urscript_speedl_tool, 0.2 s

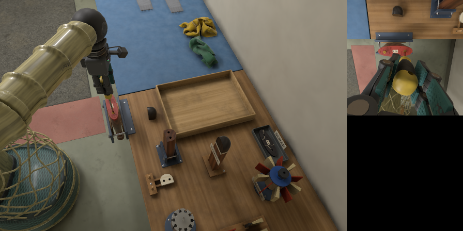R -190 678 539, 0 100 0, 1 0 -100, 30. Base. Camera 983, 4 85 53, 100 -5 0

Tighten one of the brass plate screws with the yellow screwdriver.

speedl(in_tool([0.000, 0.000, 0.000, -0.03, -0.02, 1.92]), a=5)
rq_move(255)
set_base([0.000, 0.000, 0.00])
